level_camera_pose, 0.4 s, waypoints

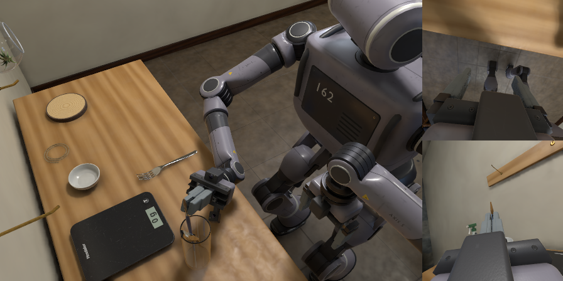R -45 591 352, -43 -52 -74, -87 3 48, 5. L 238 667 353, 0 100 0, -50 0 86, 94. Camera 787, 0 75 66, 100 0 0
R489648338457448426413503548005 L559667338500600500450500586094

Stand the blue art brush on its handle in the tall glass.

R489648338457448426413503548026
